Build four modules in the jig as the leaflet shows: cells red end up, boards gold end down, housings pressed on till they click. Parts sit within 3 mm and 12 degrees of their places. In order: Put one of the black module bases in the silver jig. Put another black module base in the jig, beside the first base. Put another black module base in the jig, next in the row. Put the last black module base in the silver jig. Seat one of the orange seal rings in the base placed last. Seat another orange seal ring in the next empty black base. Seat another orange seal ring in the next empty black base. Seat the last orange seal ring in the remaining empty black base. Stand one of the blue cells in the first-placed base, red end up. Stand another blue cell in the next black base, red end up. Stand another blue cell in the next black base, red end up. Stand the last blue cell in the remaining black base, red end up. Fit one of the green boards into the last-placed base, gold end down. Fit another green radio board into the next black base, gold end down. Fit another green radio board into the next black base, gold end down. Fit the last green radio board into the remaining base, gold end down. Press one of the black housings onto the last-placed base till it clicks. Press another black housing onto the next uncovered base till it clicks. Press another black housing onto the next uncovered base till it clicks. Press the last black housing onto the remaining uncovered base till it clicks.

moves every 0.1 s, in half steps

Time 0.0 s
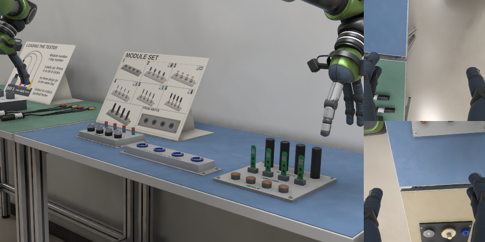C512 R582555502500600500565500576126t500425646i512574647m488574647e521467478 L363555646500600500435500424126t500575645i512426647m488426647e374481574

R497498497 L500498497
hold
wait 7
R497498497501500499500t500501500i500499500m500499500 L499498499503500500500t500499500i500501500m500501500
R496500498506496492500t500509500i500491500m500491500 L501500499516504499500t500491500i500509500m500509500
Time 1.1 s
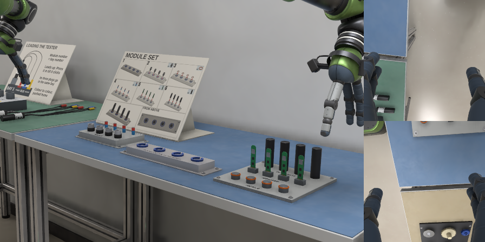C512 R582555502500600500565500576126t500425646i512573647m488573647e522467478 L363554646500600500435500424126t500575645i512426647m488426647e374482574

R496500498512492484500t500512500i500488500m500488500 L507502499528506498500t500488500i500512500m500512500
R493502498517488477500t500511500i500489500m500489500 L518506502531498498500t500489500i500511500m500511500
R493502498517486477500t500510499i500490499m500490499 L528508507526484498500t500489500i500511500m500511500
R494504503512486489500t500511500i500489500m500489500 L539508513519472497500t500489500i500511500m500511500
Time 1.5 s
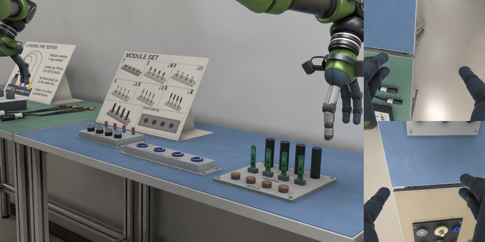C512 R581555502510599508561488579104t500439646i512560647m488560647e511479472 L365555647501599515435512425105t500562646i512440647m488440647e374487566

R497508508505488506500t500511500i500489500m500489500 L543508517517466495500t500489500i500511500m500511500
R501510513499490517500t500512500i500488500m500488500 L547506516516462494500t500489500i500511500m500511500
R499510514499490523500t500511498i500489497m500489497 L548502513517462495500t500489500i500511500m500511500
R495508515505482517500t500511493i500489492m500489492 L548496508517462495500t500489500i500511500m500511500
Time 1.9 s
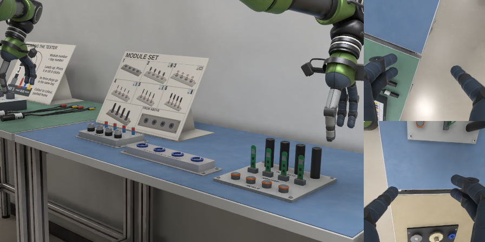C512 R581557504504599510556490582076t500452645i512546646m488546646e515475474 L373557650499597524453521414078t500548646i512453647m488453647e376487566

R489506515514472509500t500512487i500488486m500488486 L545492505519464494500t500489500i500511500m500511500
R484504515520464501500t500512486i500488487m500488487 L542490502517462492500t500489500i500512500m500512500
R481500515523458498500t500511490i500489491m500489491 L541490497516462491500t500488500i500512500m500512500
R481494515521458497500t500511495i500490496m500490496 L543492496516462491500t500488500i500512500m500512500
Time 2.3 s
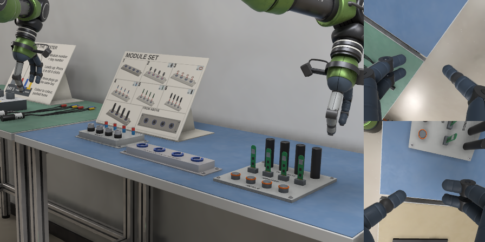C512 R579558507498598519541484590046t500467631i512531632m488531632e513477474 L380556651496594533473531409052t500535646i512466647m488466647e378489563

R481490515521456497500t500503499i500499499m500499499 L543494493516462491500t500494500i500504500m500504500
R480488513520456495500t500504499i500497499m500497499 L543498490515462489500t500492498i500507499m500507499
R480486510520456495500t500505498i500496499m500496499 L543498488515460489500t500496500i500504500m500504500
R477488508517456495500t500511495i500491497m500491497 L542500483513460488500t500492498i500506499m500506499
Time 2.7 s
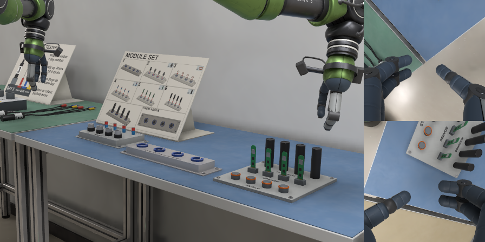C512 R576557510494595529516472595035t500474629i512526630m488526630e507482470 L387555651493591540495540408034t500526645i512474647m488474647e380491559

R477488505516456494500t500502500i500499500m500499500 L541500479510460488500t500484495i500513497m500513497
R474492502513456493500i500501501m500501501 L539498475509460486500t500497499i500503499m500503499
R475496499513456493500t500495502 L539500472506460486500t500493498i500507498m500507498
R473498497512454492500 L541500471505460485500t500508503i500495502m500495502
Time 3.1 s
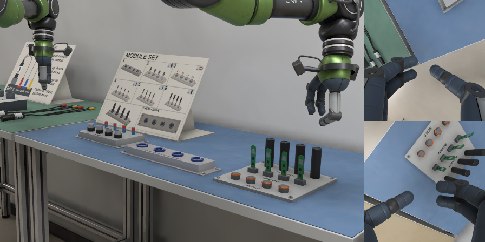C512 R572555511489593535491464593030t500476629i512524631m488524631e501487467 L394555647489590543519544412019t500517643i512481645m488481645e381493553

R473500495512454492500 L540500469503460486500
R473500492509454492500 L540500466501460486500
R474500489507454490500 L540500461499460484500
R474500489506454489500 L540500458496460484500
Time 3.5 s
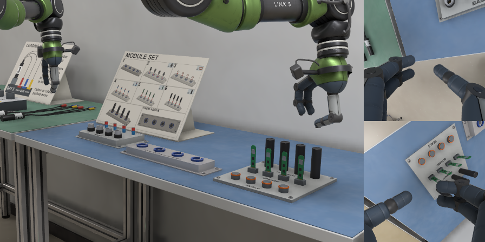C512 R568555510483592536465460585032t500475629i512524631m488524631e495491464 L401555642486590541543542420028t500523645i512478647m488478647e381495549

R474500486506454489500 L540498455496460484500
R474500483503454489500 L539498453494462484500
R474500481502456487500 L540500452492462483500
R474500481499456487500 L540500449489462483500
